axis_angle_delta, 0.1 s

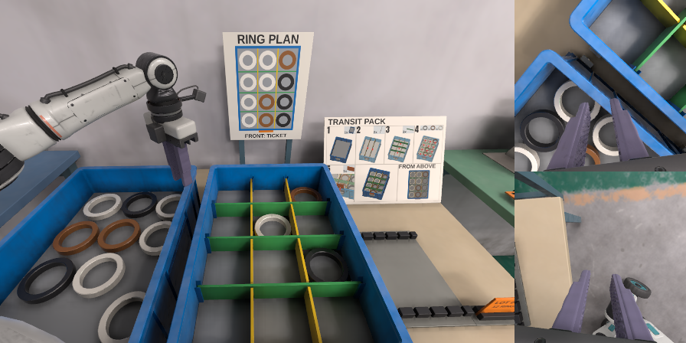R 370 -430 955, 0 0 -100, -96 -29 0, 28. L 479 434 929, 0 0 -100, -18 -98 0, 28. Base. Camera 148 41 1290, 72 38 -58, 47 -89 0

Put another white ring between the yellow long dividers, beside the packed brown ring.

right position: 0.0 0.0 0.0
left position: -0.8 4.0 -1.6; rotation: 0.97 -0.06 0.22 0.3
